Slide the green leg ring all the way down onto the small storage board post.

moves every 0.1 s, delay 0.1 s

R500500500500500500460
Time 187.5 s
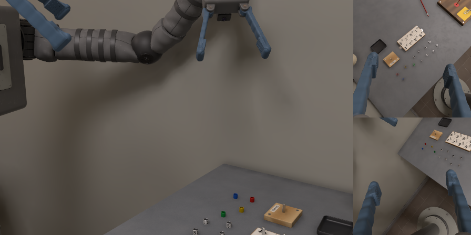C513 R452499418562566542523536410124e387508329 L530513450507579439400504494124e479513536

R506504502499500500460
R516512504498501501460
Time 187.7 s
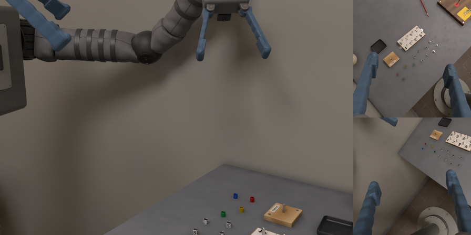C513 R452499418562566542523536410124e387508329 L530513450507579440400504494124e479513536

R529522508496501502460
R541533510495501502460
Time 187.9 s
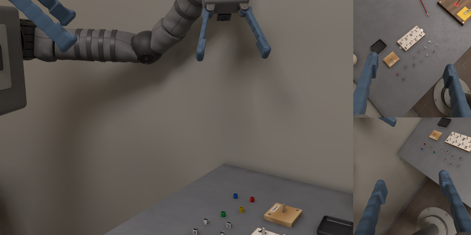C513 R455501418562567541523535409087e388508330 L530513450507579440400504494124e479513536

R547541513493502502460
R550547513493502502460
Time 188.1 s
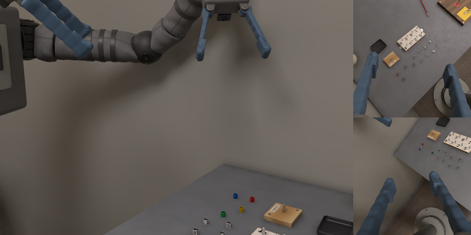C513 R462507420561569539522533408052e393509332 L530513450507579440400504494124e479513536

R550550514492502502480
R550553513492502503500
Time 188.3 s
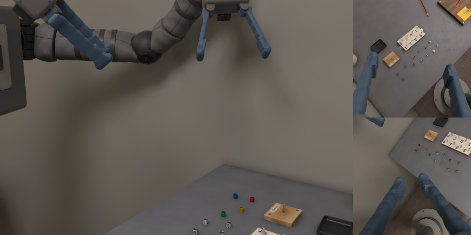C513 R470514422561571535520529407023e399511334 L530513450507579440400504494124e479513536

R549555513492502503500
R547556512492502502500
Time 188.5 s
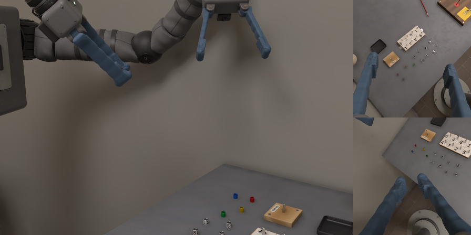C513 R478523424559574532519525405022e404513337 L530513450507579440400504494124e479513536

R546557512492502502500
R544558511492503502500
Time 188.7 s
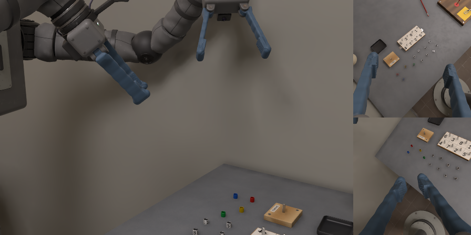C513 R486531426558576528518522404022e410516341 L530513450507579440400504494124e479513536

R543559511492503502500
R542560511492502502500
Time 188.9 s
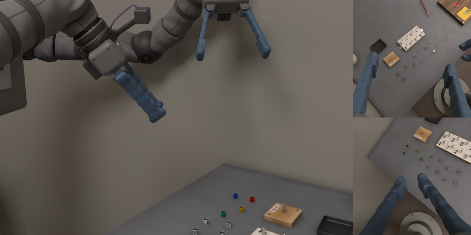C513 R493541428557578524516518403022e414519345 L530513450507579440400504494124e479513536

R541561510493502502500
R539562510493502502500
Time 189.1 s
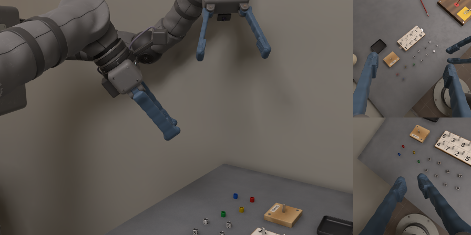C513 R500550430556580520515514402022e419522349 L530513450507579440400504494124e479513536

R537563509492502502500
R536564508492502502500e522514529
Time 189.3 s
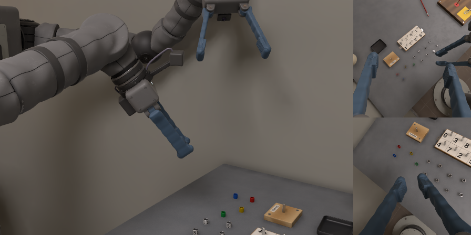C513 R506560432555582516514510401022e422525353 L530513450507579440400504494124e479513536

R532561507493502502500e519511527
R527555505494502502500e517505523
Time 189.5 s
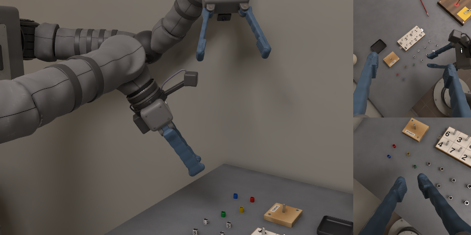C513 R512571433554583512513506401022e426528358 L530513450507579440400504494124e479513536

R519545503495502501500e513503518
R513533501496501501500
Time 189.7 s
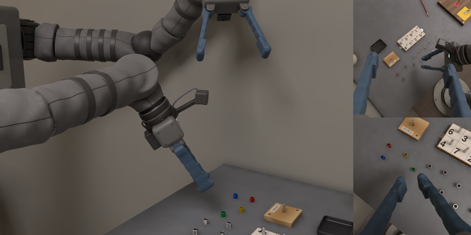C513 R516579434553584509512503401022e429529362 L530513450507579440400504494124e479513536

R507521500
R504511500
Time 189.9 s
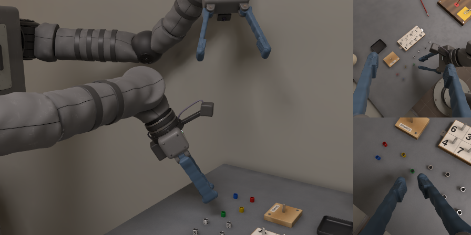C513 R518585434553585506511501401022e431530365 L530513450507579440400504494124e479513536

hold
hold
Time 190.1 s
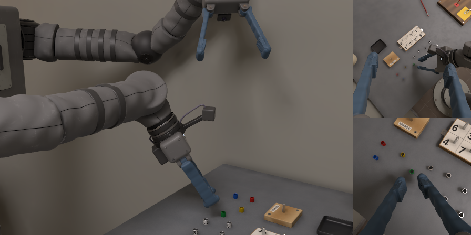C513 R519586434552585506511500401022e431530366 L530513450507579440400504494124e479513536

hold
hold
hold
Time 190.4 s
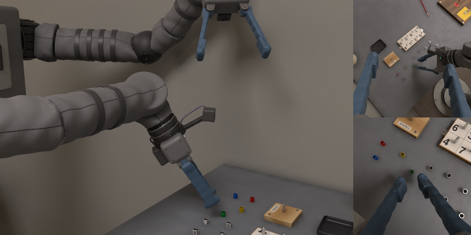C513 R519587434553585506511500401022e431530366 L530513450507579439400504494124e479513536

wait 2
R505501501
R511503501
R518505502
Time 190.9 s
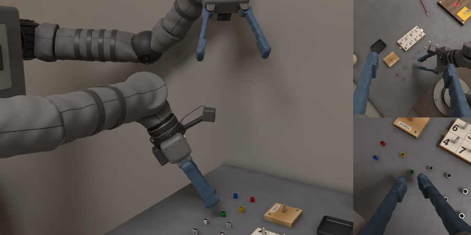C513 R519587434553585506511500401022e431530366 L530513450507579439400504494124e479513536

R521508502
R520512502
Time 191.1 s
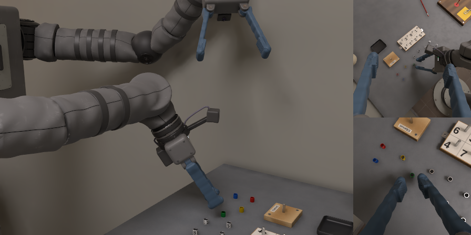C513 R522587434553585506511500401022e432531367 L530513450507579440400504494124e479513536

R517515502
R512515501
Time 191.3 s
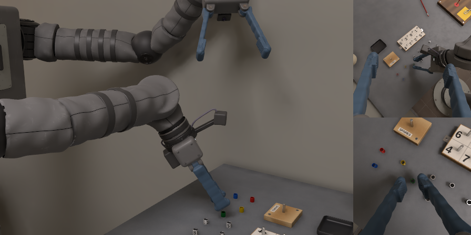C513 R525589435552585506511500401022e434532370 L530513450507579440400504494124e479513536

R507514501e503502506
R503510501e502497502
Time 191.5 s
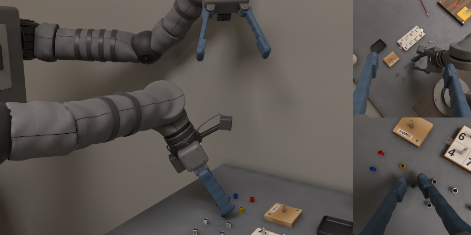C513 R527592435552585506511500401022e434533372 L530513450507579440400504494124e479513536

R501507500e502494500
hold
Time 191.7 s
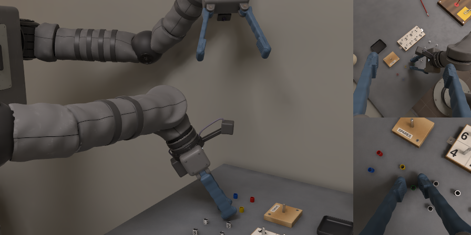C513 R528594435552585506511500401022e435533372 L530513450507579440400504494124e479513536

hold
hold
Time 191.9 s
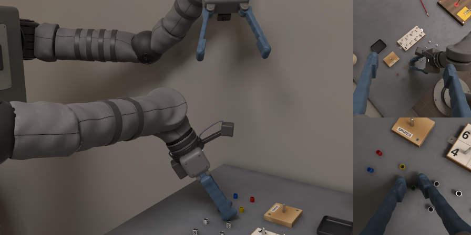C513 R528594435553585506511500401022e435532372 L530513450507579440400504494124e479513536

R500501499500500500486
hold
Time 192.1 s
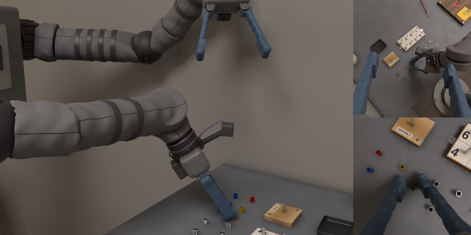C513 R528594435553585506511500401022e435532372 L530513450507579439400504494124e479513536

hold
R500500500
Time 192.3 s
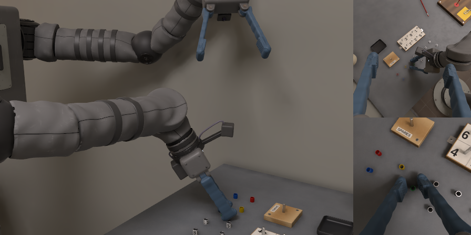C513 R528594435553585506511500401011e435532372 L530513450507579439400504494124e479513536

hold
hold
R502492500
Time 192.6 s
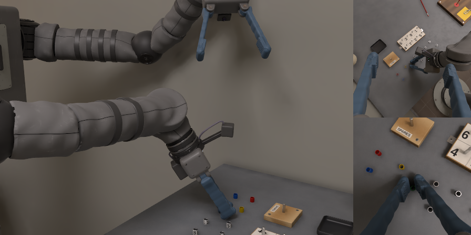C513 R528595435553585506511500401009e435532372 L530513450507579439400504494124e479513536

R505485500
R515477500500501500500
